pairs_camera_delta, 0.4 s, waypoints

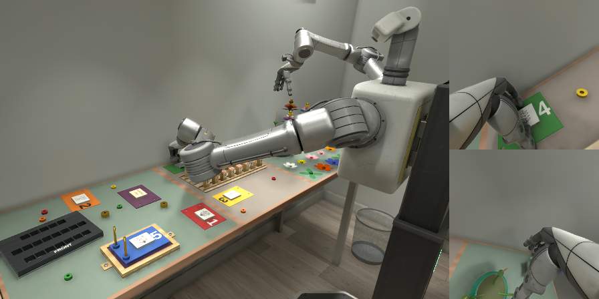R 278 -283 1462, -5 93 36, -31 -36 88, 104, tips 9 -10 133, 25 112 135, 7 113 135, -11 113 131. L -188 64 1355, 5 89 45, 67 30 -68, 26, tips 15 -21 122, 17 -79 124, 7 -47 80, -11 -43 71. Base. Camera 569, 5 -93 -36

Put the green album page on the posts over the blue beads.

R: position x=-1 y=+0 z=-1 | L: position x=-1 y=+0 z=-1 rotation rx=+0.1 ry=-0.5 rz=-0.2 grip=-18 thumb thumb_x=+1 thumb_y=-5 thumb_z=+0 index index_x=+1 index_y=+8 index_z=+0 middle middle_x=+0 middle_y=+0 middle_z=+0 ring ring_x=+0 ring_y=+0 ring_z=+0 | base forward=+0 left=+0 turn_left=+0.0
